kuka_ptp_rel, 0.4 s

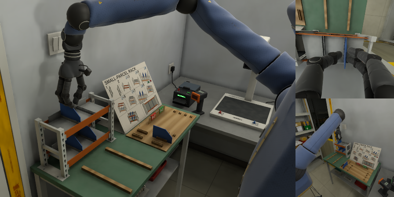R joints 122 4 -117 75 -70 37 71, 863 115 279, 2 7 -100, -2 100 7, 13, tips 0 -19 176, 15 17 178, -15 17 178. Torso joints 608. Base. Camera 150 787 769, 43 -79 -44, -86 -51 6

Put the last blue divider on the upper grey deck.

PTP_REL {A1 2.66, A2 7.20, A3 0.76, A4 13.08, A5 -1.30, A6 -3.04, A7 4.16}
GRIP(13.9)
